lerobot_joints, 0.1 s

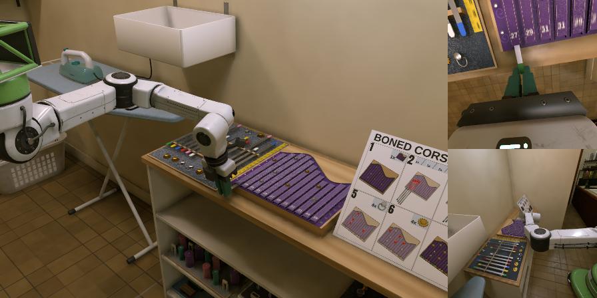R joints 3 89 98 94 -76 -79 103, 681 -391 42, 20 -8 -98, -37 -93 0, 10. Torso joints 331. Base. Camera -269 -798 752, 81 34 -48, 38 -93 -3
{"j1.pos": 2.6, "j2.pos": 88.8, "j3.pos": 97.7, "j4.pos": 93.9, "j5.pos": -75.9, "j6.pos": -79.2, "j7.pos": 102.8, "grip.pos": 10, "t1.pos": 331.2, "forward.pos": 0.0, "left.pos": 0.0, "turn_left.pos": 0.0}

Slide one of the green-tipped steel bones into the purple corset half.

{"j1.pos": 3.2, "j2.pos": 88.5, "j3.pos": 97.2, "j4.pos": 89.7, "j5.pos": -75.9, "j6.pos": -78.6, "j7.pos": 106.4, "grip.pos": 0, "t1.pos": 330.3, "forward.pos": 0.0, "left.pos": 0.0, "turn_left.pos": 0.0}
